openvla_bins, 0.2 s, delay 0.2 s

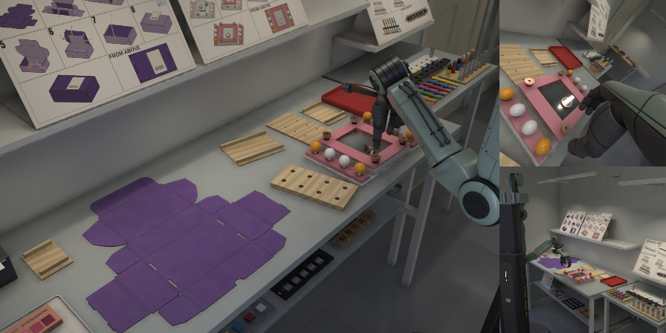R 362 -86 1323, 2 82 57, 48 -50 72, 67, tips 20 13 149, 31 99 150, 8 99 150, -13 48 80. Base. Camera 1623, -2 -82 -57

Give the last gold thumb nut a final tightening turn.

135 131 114 128 128 128 153 128 128 128 128 128 128 128 128 128 128 128 128 128 128 128
